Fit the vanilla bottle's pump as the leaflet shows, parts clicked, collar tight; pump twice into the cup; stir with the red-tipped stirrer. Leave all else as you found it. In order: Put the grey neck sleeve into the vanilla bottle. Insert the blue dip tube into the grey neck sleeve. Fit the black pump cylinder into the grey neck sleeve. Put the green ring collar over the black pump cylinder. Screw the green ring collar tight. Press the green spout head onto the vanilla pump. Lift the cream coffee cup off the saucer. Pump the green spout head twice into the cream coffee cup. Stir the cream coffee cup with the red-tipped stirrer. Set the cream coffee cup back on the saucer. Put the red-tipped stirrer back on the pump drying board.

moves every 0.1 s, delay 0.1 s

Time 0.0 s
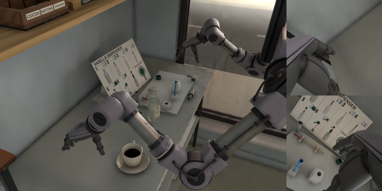C535 R562664575500600500409500543096t515488623i526605624m505606625r484606622l460602603e650662552 L450664406500600500591500458096t515512623i526395624m505394625r484394622l460398603e538658377

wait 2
Rr501490501l500498501
Rr504458494l505476507
Rr505438467l511447495
Rr503452447l512441467
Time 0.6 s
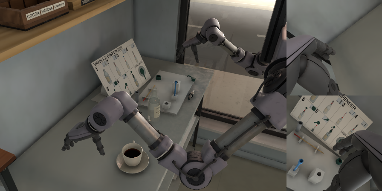C535 R562664575500600500409500543096t515488623i526605624m505606625r488560612l467572609e650662552 L450664406500600500591500458096t515512623i526395624m505394625r484394622l460398603e538658377

Rr501481459l507465454
Rr500498479l501492468
Rr500500492l499502486
Rl500501494
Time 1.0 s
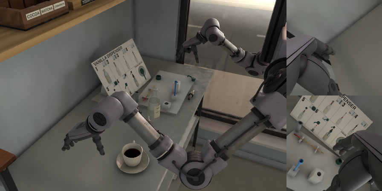C535 R562664575500600500409500543096t515488623i526605624m505606625r489540567l473538563e650662552 L450664406500600500591500458096t515512623i526395624m505394625r484394622l460398603e538658377

R500502500 L500502500
R500508500e500508500 L500508500e500509500
R500517500e500517500 L500517500e500517500
R500524500e500523499 L501525500e501523500
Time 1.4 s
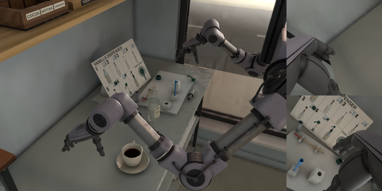C535 R562667575500600500409500543096t515488623i526605624m505606625r489540566l473538560e650665551 L450667406500600500591500458096t515512623i526395624m505394625r484394622l460398603e538662377

R500527500e501524497 L500527500e502524500
R500526500e501524498 L500526500e501523500
R501523500e501522500 L500523500e500522500
R500520500e500521501 L500520500e500521500
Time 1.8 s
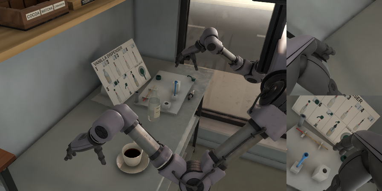C535 R562678575500600500409500543096t515488623i526605624m505606625r489540566l473538560e650675551 L450678406500600500591500458096t515512623i526395624m505394625r484394622l460398603e538671377

R500521500e500522500 L500521500e500522500
R500521500e499521501 L500520500e499521500
R500515500e499518503 L500515500e497519500
R500507500e499511503 L500507500e497511500
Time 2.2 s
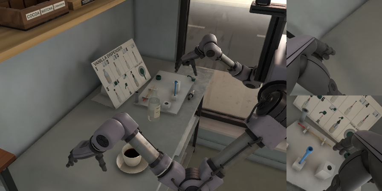C535 R562686575500600500409500543096t515488623i526605624m505606625r489540566l473538560e650683551 L450686406500600500591500458096t515512623i526395624m505394625r484394622l460398603e538680377

hold
hold
R500501500 L500501500
hold
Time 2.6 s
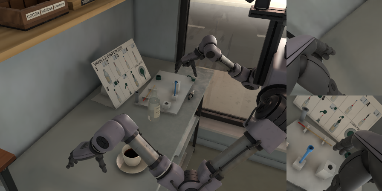C535 R562686575500600500409500543096t515488623i526605624m505606625r489540566l473538560e650684552 L450686406500600500591500458096t515512623i526395624m505394625r484394622l460398603e538681377

hold
B496495507
B488486520
B478475536
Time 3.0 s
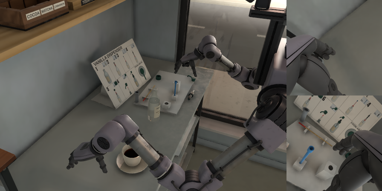C535 R560686575500600500409500540096t515488623i526605624m505606625r489540566l473538560e650684553 L453686403500600500592500460096t515512623i526395624m505394625r484394622l460398603e542681376

B470465550
B465458560
B461453567
B460450570
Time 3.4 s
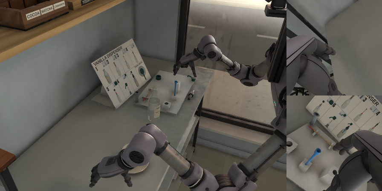C535 R559686571500600500403500525096t515488623i526605624m505606625r489540566l473538560e650684565 L481686384500600500597500475096t515512623i526395624m505394625r484394622l460398603e573681372

B461451569
B464456563
B468462556
B475471543
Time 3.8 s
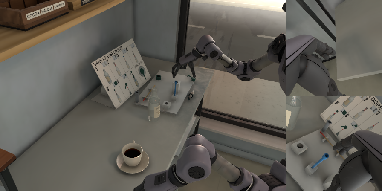C535 R558686568500600500400500507096t515488623i526605624m505606625r489540566l473538560e648684578 L516686370500600500600500494096t515512623i526395624m505394625r484394622l460398603e608681374

B484481528
B494492511
hold
hold
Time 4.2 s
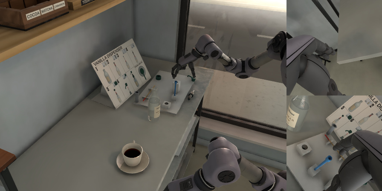C535 R557686567500600500400500501096t515488623i526605624m505606625r489540566l473538560e647684581 L525686367500600500600500499096t515512623i526395624m505394625r484394622l460398603e617681376

hold
hold
hold
hold
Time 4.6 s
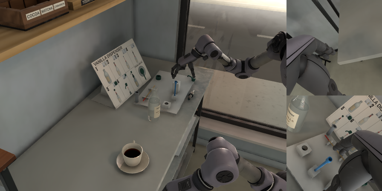C535 R557686567500600500400500502096t515488623i526605624m505606625r489540566l473538560e647684581 L525686367500600500600500499096t515512623i526395624m505394625r484394622l460398603e617681376

hold
hold
R478501498500498500500t500502501i500499501m500498500 L497503521507502500500
R456503495500496500500t500505501i500495501m500495500 L494505543513505500500
R443503492500495500500t500508501i499492501m500492500 L490505553516506499500
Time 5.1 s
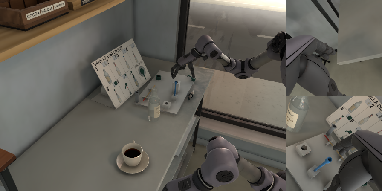C535 R552687566500600499400500500096t515489623i526604625m505605625r489540566l473538560e637688571 L525688373500600506600500497096t515512623i526395624m505394625r484394622l460398603e616682379

R445502493501495500500t500509501i499492500m500490500 L490504552516506499500
R446504493501495500500t500510500i500495498m500490500 L493507554517505499500
R446505493501495500500t500510500i500497498m500490500 L493508554517505499500
R446505493501495501500t500510500i500496499m500489500 L492507553517505500500
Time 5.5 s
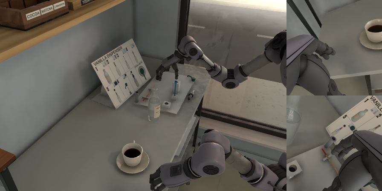C535 R529688564501600499400501493076t515501625i525592626m505593625r489540566l473538560e615684555 L522689396503596529599500489096t515512623i526395624m505394625r484394622l460398603e613685390

R446506494501495501500t500510500i499493500m500489500 L491506553517505500500
R448510494501495501500t500504500i499490500m500495500 L492507552516504499500
R449516494501495501500t500503500i500495500m500496500 L492507554516504499500
R452523494501495501500t500503500i500495500 L492508554516504498500
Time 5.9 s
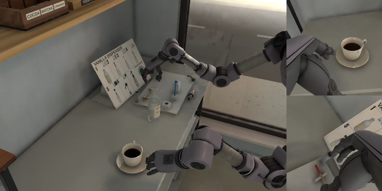C535 R507692562501600500401501485057t515511624i524583625m505582625r489540566l473538560e600672546 L519692418507587549598502482096t515512623i526395624m505394625r484394622l460398603e611687401

R458527495501496501500t500509499m500495499l500500499 L492508554516504498500
R474520497t500499500i500499500m500499500l500499500 L492507554516503498500
R491508499t500503500i500498500m500499500l500499500 L492507552516503498500
Rt500498500i500499500m500502500l500500501 L492508552515503498500
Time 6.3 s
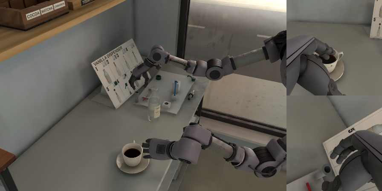C535 R493700560501600500402501481050t515515624i524580625m505578625r489540566l473537559e592662543 L516694442513573567597503477096t515512623i526395624m505394625r484394622l460398603e609687413

Rl500501500 L492508554515502498500
Rm500501500 L492507553514502497500
L492508554514502496500
L492507554513502496500
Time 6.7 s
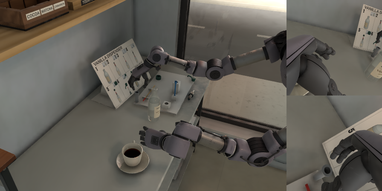C535 R493700560500600501402500481051t515514624i523579625m505580625r489540566l473538559e592663543 L513697465520556580596504474096t515512623i526395624m505394625r484394622l460398603e607684424

R500500500 L492508554513502496500
L491508554513501496500
L491508553512501495500
L493507548510501495500
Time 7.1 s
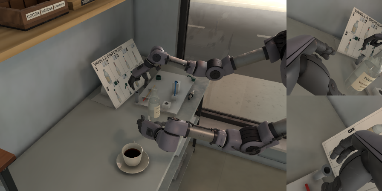C535 R493700560500600501402500481051t515514624i523579625m505580625r489540566l473538559e592663543 L510700488525538589596502472096t515512623i526395624m505394625r484394622l460398603e601677433

L493506540508501496500
L494505534507500497500
L496502519504500498500
hold
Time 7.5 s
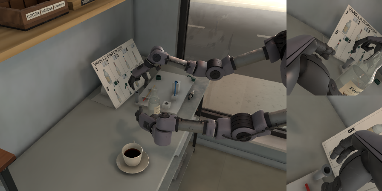C535 R493700560500600501402500481051t515514624i523579625m505580625r489540566l473538559e592663543 L508701505529526592595500470096t515512623i526395624m505394625r484394622l460398603e593664437

hold
L500501499
hold
hold
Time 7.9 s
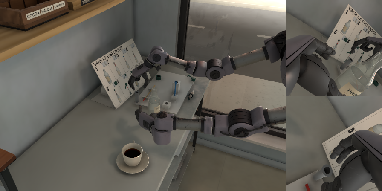C535 R493700560500600500402500481051t515514624i523579625m505580625r489540566l473538559e592663543 L508702505529526592595500470096t515512623i526395624m505394625r484394622l460398603e592664437

hold
R499502500 L500500502
R495508500500499500500t500504500i500496500m500497500 L504500515t500497501i500503501m500504500r500504500l501503501
R491515499t500505500i500495500m500495500 L507500528t500496501i500505501m500505500r500505500l501503502
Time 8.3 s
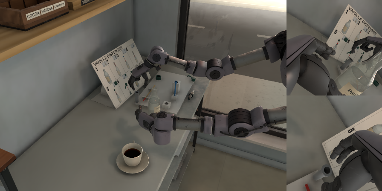C535 R493701560500600500402500481050t515514624i523579625m505580625r489540566l473538559e591662543 L508701506529526592595500470096t515512623i526395624m505394625r484394622l460398603e593663438

R492517500500499500500t500505500i500495500 L509501533t500495501m500505500r500505500
R495516500500499501500t500500501i500499500m500500501 L508500528t500496501i500505500m500505500r500505500
R498515499t500507499i500496499m500497499r500500499l500500499 L508500525t500494500i500505500m500505500r500505500l500502501
R500515499t500501500i500499500m500499500r500500501l500499500 L507500523i500504500m500505500r500505500
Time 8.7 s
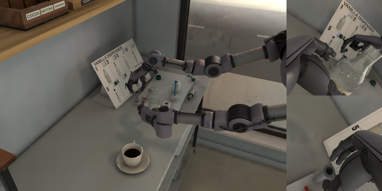C535 R490708560500600500402500479042t515518625i523574625m505576625r489540566l473538559e589658542 L512701518529526592595500470089t515506625i525402626m505401625r485401622l461401605e595662445

R501509501t500504500i500498500m500498500r500500501 L504501515t500496500i500504500m500505500r500505500l501502501
R499503500500500500500t501512498i500494499m500494499r500500498l500500499 Lt500496500i500504500m500505500r500505500l501502501
Rt500501500i500499500m500499500r500500499l500501500 Lt500495500i500504500m500505500r500505500l500502501
Rt500495500i500502500r500500501 Li500504500m500505500r500505500l500502501
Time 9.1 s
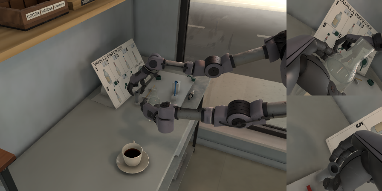C535 R490711560500600500402500479027t516528623i522569625m505571624r489540565l473537559e589658542 L513702523529526592595500470077t515500625i525408626m505408625r485408622l462404606e594660446

Rl500500501 Lt500496500i500504500m500505500r500505500l501503501
Rr500500501 Lt500496500i500504500m500505500r500505500l501504502
Lt500496500i500504500m500505500r500505500l500502501
Lt499496500i500504500m500505500r500505500l501503501
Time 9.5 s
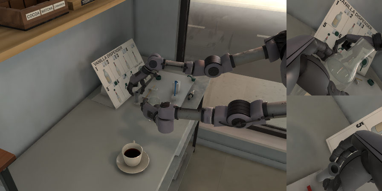C535 R490711560500600500402500479037t515521624i523572625m505573625r489540566l473538560e589658542 L513702523529526592595500470066t516494625i524413626m505413625r486414622l462408608e594660446

Lt499496500i500505500m500499500r500499500
Lt500501500i500505500m500499500r500499500l501503501
Rt500503500i500498500m500497500 Lt501500500i500500499m500501500r500501500l501505501
Rt500505500i500496500m500495500 Lt501489500i500505500m500505500l502508501
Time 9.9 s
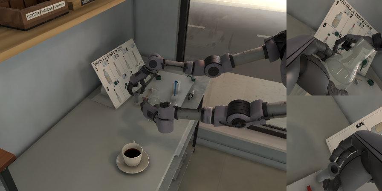C535 R490711560500600500402500479037t515521624i523572625m505573625r489540566l473538560e589658542 L513702523529526592595500470063t515493625i524416626m505414625r486414622l463411609e594660446

Lt501477498i499511500m500507499r500503500l502508500
Rt500503500i500497500m500495500 Lt501471496i499516499m500509499r500504500
Rt500503500i500496500m500495500 Lr500505500
Rm500495500 Lt501472495i499517498m500511498l500502500
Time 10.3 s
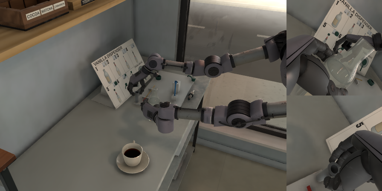C535 R490711560500600500402500479027t515526624i522568625m505566625r489540566l473538560e589658542 L513702523529526592595500470058t515489625i524416626m505415625r486415622l465420609e594660446

Rt500503500i500496500m500495500
Rt500503500i500496500m500495500
Rt500503500m500495500
Rt499504500i500496500m500498500
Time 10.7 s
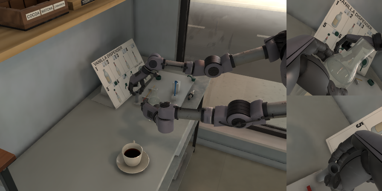C535 R490711560500600500402500479018t516529624i522563625m505560625r489540566l473538560e589658542 L513702523529526592595500470058t515489625i524417626m505415625r486415622l465421609e594660446

Rt499499500i500496500m500501500
Rt500501500i500501500m500499499
Rt501509498i500498499m500495498r500500499l500500499
Rt502516496i500495498m500492497r500500497l500500497
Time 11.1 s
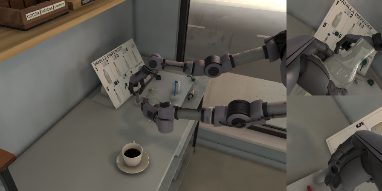C535 R490711560500600500402500479017t515529624i522562625m505560625r489540566l473538560e589658542 L513702523529526592595500470058t515489625i524417626m505415625r486415622l465421609e594660446

R500491500
R501475499i499493498m500492497r500500497l500500497
R504461494500502500500r500500497
R509456485500505500500t501514496m500492497r500500497l500500498
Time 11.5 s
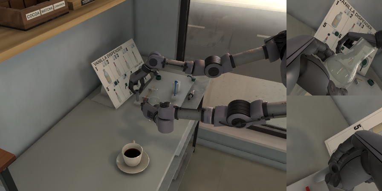C535 R490704560499600500402499479014t515531624i522561625m505559625r489540563l473538556e590660542 L513702523529526592595500470058t515489625i524417626m505416625r486415622l465421609e594660446

R514454477500507500500t502517495i499492498m500491496r500500497l500500498
R517453473500507499500t502519493i499491497m500490495r500501497l500501498
R518454471500508499500r500501497l500501498
R519455469499509499500t502518494l500501498
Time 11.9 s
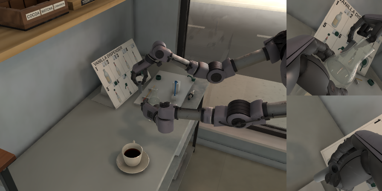C535 R496685551499600501401499489013t516532624i522561625m505558625r488541559l473538553e593666535 L513702523529526592595500470058t515489625i524417626m505416625r486415622l465422609e594660446

R521458467499510499500r500501498l500501498
R522460466500510499500
R524463462500510499500
R525467458500511499500
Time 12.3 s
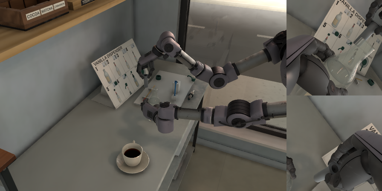C535 R504667537499600500400499504013t516532624i522561625m505558625r488542556l472539551e592666522 L513702523529526592595500470058t515489625i524417626m505416625r486415622l465422609e594660446

R522479464500511499500
R517493472500508499500
R511503484500505498500
R504504493
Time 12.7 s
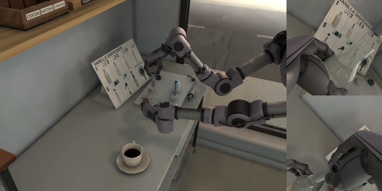C535 R512661524499600500401499517013t516532624i522561625m505558625r488542556l472539551e595666509 L513702523529526592595500470058t515489625i524417626m505416625r486415622l465422609e594660446

hold
hold
hold
R501501499502500502500
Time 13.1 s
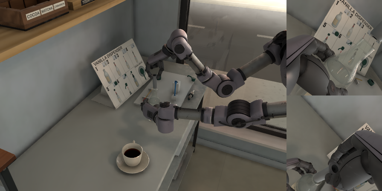C535 R513661523500600500402500518013t516532624i522561625m505558625r488542556l472539551e595666508 L513702523529526592595500470058t515489625i524417626m505416625r486415622l465422609e594660446

R501502499504500504500
R501504499506500505500 Lt502472495l500502500
R501504500506500504500
R501504499
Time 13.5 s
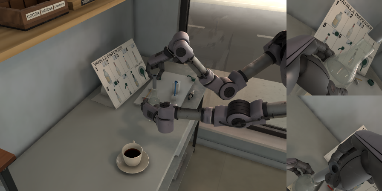C535 R513662523495600507402493518013t516532624i522561625m505558625r488542556l472539551e597669505 L513702523529526592595500470058t515489625i524417625m505416625r486415622l465422609e594660446

R501504500
R500504500
R500504500
R500504500
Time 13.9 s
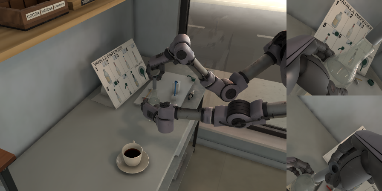C535 R513664523494600508402493518013t516532624i522561625m505558625r488542556l472539551e598670504 L513702523529526592595500470058t515489625i524417625m505416625r486415622l465422609e594660446

R500504500
R500503500
R500504500t501518494r500501500l500501500
R500504500
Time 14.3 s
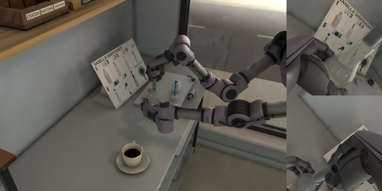C535 R513665523494600508402493518013t516532624i522561625m505558625r488542556l472540551e599671504 L513702523529526592595500470058t515489625i524417625m505416625r486415622l465422609e594660446

R500504500
hold
hold
hold
R501504499501500501500
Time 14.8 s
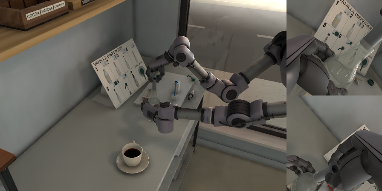C535 R513666523494600508402493518013t515532624i522561625m505558625r488543556l472540551e599671505 L513702523529526592595500470058t515489625i524417625m505416625r486415622l465422609e594660446

R501507499
R501512499 Lt503471495i499516498m500510499l499501500
R499514500 Lt503472495l499501500
R500519500 Ll499501500
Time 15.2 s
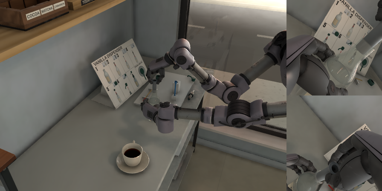C535 R513671523493599509402492517013t515532624i522560625m505558625r488543556l472540551e602674504 L513702523529526592595500470058t516489625i524417625m505416626r486415622l465422609e594660446

R500519500 Ll499501500
R500513500 Ll499501500
R500506500 Lt502472495l499501500
Ll499501500
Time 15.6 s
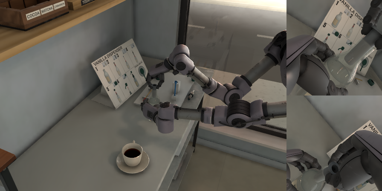C535 R513676523493599509402492517013t515532624i522560625m505558625r488543556l472540551e604676504 L513702523529526592595500470058t516489624i524417625m505416626r486415622l465422609e594660446

Ll499501500
Rt501514496i500494498m500493497 Ll499501500
R500500500500498500500t500505499i500498499m500497499 Ll499501500
R500500500500497500500t500499500i500501500m500501500 Ll499501500
R500500500500496499500 Li499516498l499501500
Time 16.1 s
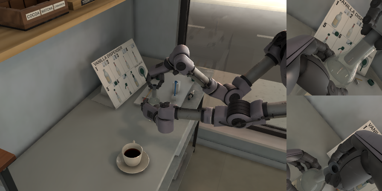C535 R513676523493599509402492516015t515530624i522561625m505559625r488543556l472540551e604677504 L513702523529526592595500470058t516489624i524417625m505416626r486415622l465422609e594660446

R501498501i500501500 Li499516498l499501500
R504490504500501500500t500500499i500501500m500501500 Li499516498l499501500
R509484510499505500500t500498500i500503500m500503500 Li499516498l499501500
R518491522499505499500t500493500i501507500m500509499r500499503l500499502 Li499516498l499501500
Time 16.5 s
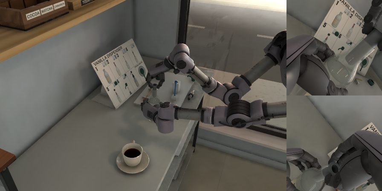C535 R514674524494599509401492515018t515529624i522564625m505561625r488543556l472540551e603676505 L513702523529526592595500470058t516489624i524417625m505416626r486415622l465422609e594660446

R527503534498504498500t500489500i501510499m500513499r500498506l500499504 Li499516498l499501500
R533511539498502498500t500489500i501512499m500513500r500498507l500499504 Lt502471495i499516498l499500500
R533512539497502498500i501507500r500499505l500499504 Li499516498r500505500l499500500
R532512539497503498500t500498501i500502501r500499504l500499504 Li499516498l499500500
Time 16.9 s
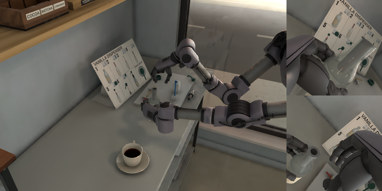C535 R526675538496600506402494520043t515518624i523577625m505575625r489541563l473539555e608684518 L513702523529526592595500470058t516489624i524417625m505416626r486416622l465422609e594660446

R532512539498503498500l500499503 Li499516498l499501500
R533512539498502498500l500499502
R533512539498502498500
R532511539497503498500
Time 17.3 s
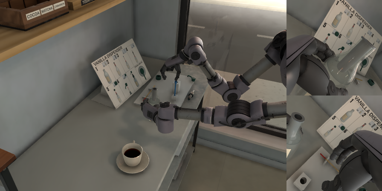C535 R540680553498600503403497524045t515517625i523577626m505577625r489540566l473538559e619692539 L513702523529526592595500470058t516489624i524417625m505416626r486416622l465422609e594660446

R530511537
R519507524498501499500
hold
R500500499
